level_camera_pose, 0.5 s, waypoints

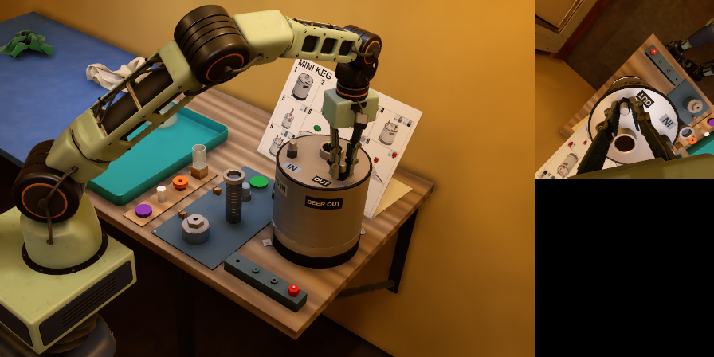R 195 768 1081, 1 100 0, -92 1 -39, 23. Base. Camera 1813, 3 60 80, 100 -5 0
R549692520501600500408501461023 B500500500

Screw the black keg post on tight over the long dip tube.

R549692520501600500410501544008
